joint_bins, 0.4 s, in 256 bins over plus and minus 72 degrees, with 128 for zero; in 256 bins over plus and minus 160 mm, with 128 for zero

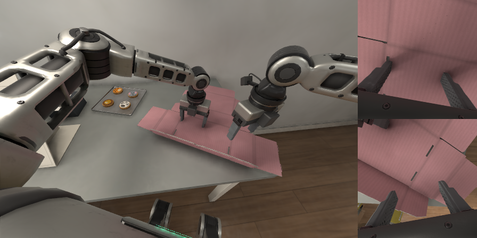R joints 95 39 -92 113 95 -88 38, 387 -117 110, -1 2 -100, 59 -80 -3, 76. L joints 95 16 -112 82 98 -70 56, 477 50 15, 0 0 -100, -15 -99 0, 90. Torso joints 327. Base. Head 15 48. Camera 115 20 419, 65 17 -74, 25 -97 0

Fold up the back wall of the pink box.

125 126 123 97 126 135 145 175 128 128 128 128 128 128 128 209 127 128 128 128 128 128
